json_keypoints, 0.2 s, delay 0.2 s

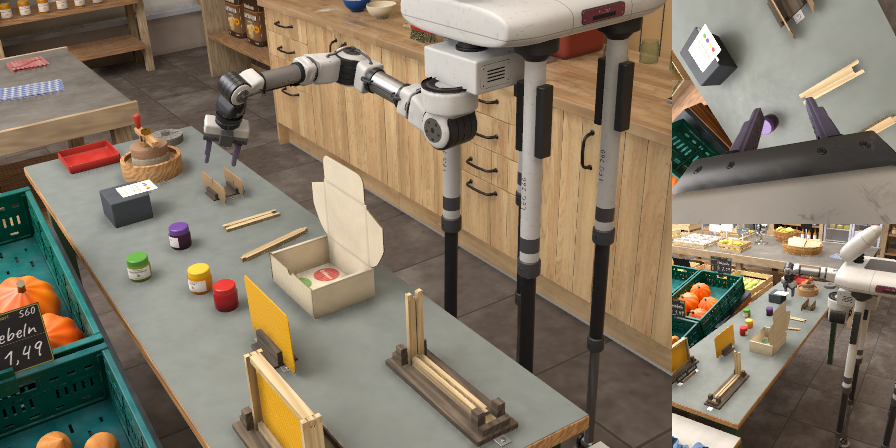R 691 -382 200, 13 -39 -91, -90 34 -27, 59. Base. Camera 1403 1522 988, -43 -79 -45, -86 51 -7
{"arm": {"points": [675.4, -335.5, 309.7, 726.2, -395.5, 210.8, 655.0, -368.8, 189.5]}, "base": [0.0, 0.0, 0.000]}

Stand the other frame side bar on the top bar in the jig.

{"arm": {"points": [698.0, -345.2, 272.4, 713.6, -408.7, 164.3, 660.9, -351.3, 151.8]}, "base": [0.0, 0.2, 0.000]}
